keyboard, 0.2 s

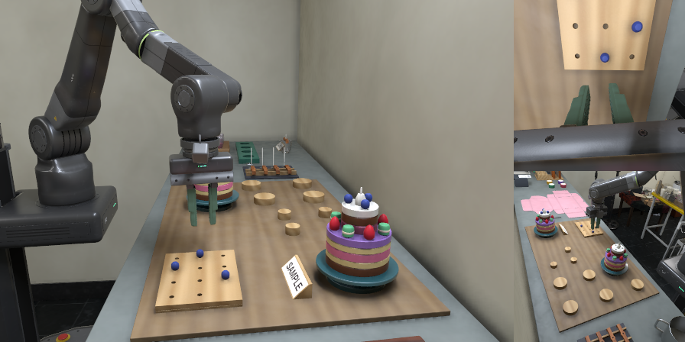R -102 272 696, 0 100 0, -97 0 -23, 24. Base. Camera 357, 0 25 97, 100 0 0

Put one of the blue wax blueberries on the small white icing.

> a3 f8 s27 e4
